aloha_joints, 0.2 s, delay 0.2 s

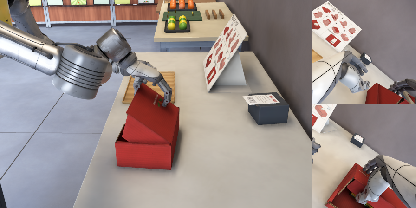R joints 66 22 -88 108 27 -91 108, 571 67 132, 2 1 -100, 100 -6 2, 74, tips 11 7 134, 25 98 135, 6 98 136, -11 97 131. L joints -7 41 -28 109 -35 -11 149, 555 229 144, 50 -82 -28, -86 -52 -1, 25, tips 15 -30 134, 25 -72 135, 7 -71 136, -11 -72 132. Torso joints 810. Base. Camera 653 -1010 627, -6 90 -43, 100 5 -3
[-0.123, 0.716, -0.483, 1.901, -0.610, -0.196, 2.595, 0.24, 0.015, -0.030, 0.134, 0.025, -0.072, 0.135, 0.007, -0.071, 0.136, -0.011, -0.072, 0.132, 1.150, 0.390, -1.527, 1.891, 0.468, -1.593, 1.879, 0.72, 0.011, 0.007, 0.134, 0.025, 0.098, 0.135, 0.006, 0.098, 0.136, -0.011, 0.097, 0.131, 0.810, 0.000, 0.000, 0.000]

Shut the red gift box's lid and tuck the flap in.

[0.101, 0.842, -0.665, 1.896, -0.543, -0.447, 2.447, 0.25, 0.016, -0.029, 0.134, 0.025, -0.072, 0.135, 0.007, -0.071, 0.136, -0.011, -0.072, 0.131, 1.107, 0.344, -1.664, 1.876, 0.217, -1.664, 1.989, 0.58, 0.012, 0.010, 0.135, 0.024, 0.099, 0.136, 0.006, 0.095, 0.135, -0.011, 0.101, 0.131, 0.809, 0.000, 0.000, 0.000]
